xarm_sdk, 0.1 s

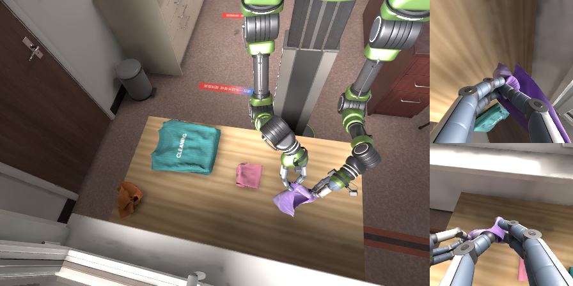R 593 -27 1134, 59 10 -80, 23 -97 4, 0, tips 0 -6 146, 12 3 148, -12 2 147. L 566 87 1003, 33 -49 -81, 78 -34 52, 0, tips 0 4 144, 12 -3 146, -12 -7 147. Base. Camera 881 -146 2022, -41 -20 -89, -21 97 -11
right.set_servo_cartesian([593.3, -27.3, 1134.5, 177.0, -37.0, 15.0])
right.set_gripper_position(0)
right.move_thumb(0.0, -6.1, 145.8)
right.move_index(11.5, 2.6, 148.0)
right.move_middle(-11.5, 2.1, 146.9)
left.set_servo_cartesian([565.9, 86.7, 1002.8, 147.0, 16.1, 56.6])
left.set_gripper_position(0)
left.move_thumb(0.0, 4.3, 144.3)
left.move_index(11.5, -3.2, 146.4)
left.move_middle(-11.5, -6.8, 146.8)
base.move(0.0, 0.0, 0.0)

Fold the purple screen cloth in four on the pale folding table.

right.set_servo_cartesian([604.4, -25.6, 1141.5, 182.2, -35.1, 9.4])
right.set_gripper_position(2)
right.move_thumb(0.0, 12.8, 135.9)
right.move_index(11.5, -13.4, 139.9)
right.move_middle(-11.5, -11.6, 140.0)
left.set_servo_cartesian([574.1, 76.3, 991.9, 146.8, 15.4, 55.5])
left.move_thumb(0.0, -11.2, 136.0)
left.move_index(11.5, 9.5, 140.2)
left.move_middle(-11.5, 7.0, 140.5)
